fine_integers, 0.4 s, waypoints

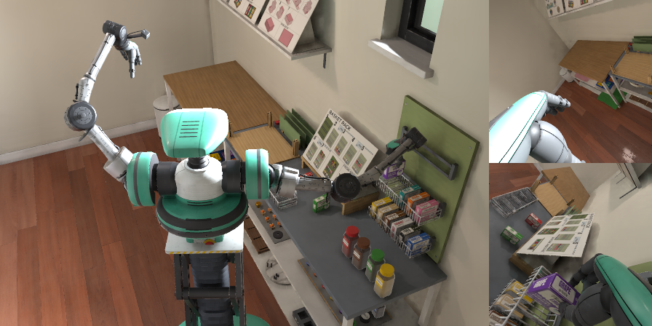R 244 -766 411, 10 -19 -98, 92 39 1, 12, tips 15 29 124, 15 66 125, 7 45 63, -10 42 56, -22 41 51. L 393 268 793, 0 0 -100, -100 0 0, 96, tips 15 12 123, 21 -106 124, 4 -106 125, -13 -107 122, -28 -104 102. Base. Camera -1250 -210 1543, 80 3 -60, 1 -100 -4
24443,-76650,41148,16243,24612,-1646,1156,1509,2882,12418,1490,6559,12500,683,4517,6290,-1042,4215,5597,-2187,4140,5114,39272,26766,79306,22226,-22193,-9,9600,1502,1198,12309,2111,-10566,12424,402,-10619,12530,-1256,-10691,12154,-2816,-10436,10223,0,0,0

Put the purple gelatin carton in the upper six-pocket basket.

25059,-78168,37711,16240,24646,-1821,0,1626,4518,11934,1721,4995,12017,683,4520,6283,-1017,4204,5601,-2147,4139,5120,39293,26749,79301,22227,-22195,-10,9600,1502,1198,12309,2111,-10565,12424,402,-10619,12530,-1256,-10691,12154,-2816,-10436,10223,13,-7,-1
